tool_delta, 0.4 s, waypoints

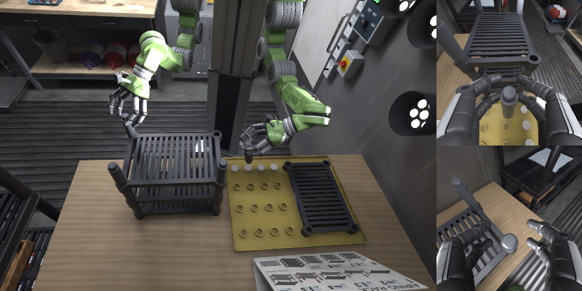R -287 557 536, -43 71 -56, -79 0 61, 61, tips 18 -39 146, 18 38 147, -18 39 146, -18 -39 146. L 143 628 498, -78 63 0, 0 0 100, 24, tips 18 20 147, 18 -20 146, -18 -21 147, -18 21 147. Base. Camera 947, 5 79 61, 100 -7 0

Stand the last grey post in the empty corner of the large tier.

R500500500500500500501t500500500i500500500m500500500r500500500 L615550498501516498501t500499500i500500500m500514496r500485495 B500500500
